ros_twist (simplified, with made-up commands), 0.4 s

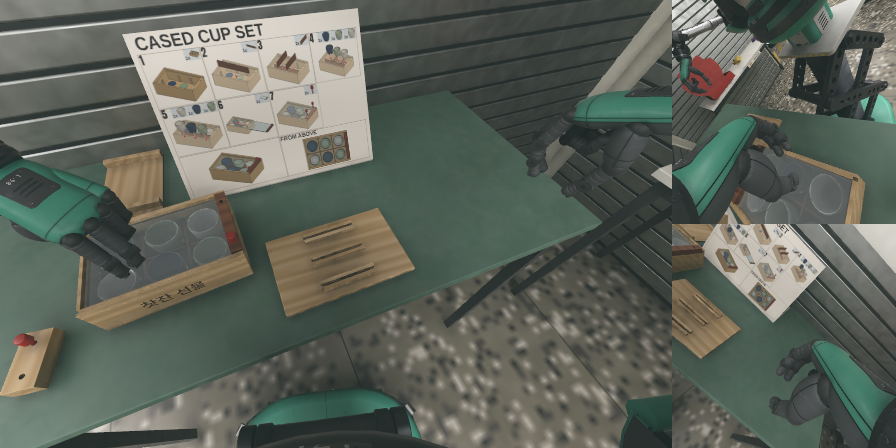R 380 -330 1001, 0 1 -100, 91 42 1, 30, tips 15 24 124, 24 69 125, 7 69 125, -10 40 66, -21 39 60. L 349 261 929, -3 -7 -100, 41 91 -8, 32, tips 15 -24 124, 24 -70 125, 6 -70 125, -10 -40 66, -21 -39 59. Base. Camera 147 -9 1255, 58 -7 -81, -10 -99 2

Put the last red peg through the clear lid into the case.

right_twist: {linear: {x: 0.000, y: 0.000, z: 0.000}, angular: {x: 0.00, y: 0.00, z: 0.00}}
right_gripper: {position: 0.029}
right_thumb: {thumb_x: 0.000, thumb_y: 0.000, thumb_z: 0.000}
right_index: {index_x: 0.000, index_y: 0.000, index_z: 0.000}
right_middle: {middle_x: 0.000, middle_y: 0.000, middle_z: 0.000}
right_ring: {ring_x: 0.000, ring_y: 0.000, ring_z: 0.000}
right_little: {little_x: 0.000, little_y: 0.000, little_z: 0.000}
left_twist: {linear: {x: -0.083, y: 0.205, z: -0.002}, angular: {x: -0.01, y: -0.01, z: -0.24}}
left_gripper: {position: 0.032}
left_thumb: {thumb_x: 0.000, thumb_y: 0.000, thumb_z: 0.000}
left_index: {index_x: 0.000, index_y: 0.000, index_z: 0.000}
left_middle: {middle_x: 0.000, middle_y: 0.000, middle_z: 0.000}
left_ring: {ring_x: 0.000, ring_y: 0.000, ring_z: 0.000}
left_little: {little_x: 0.000, little_y: 0.000, little_z: 0.000}
cmd_vel: {linear: {x: 0.000, y: 0.000}, angular: {z: 0.000}}
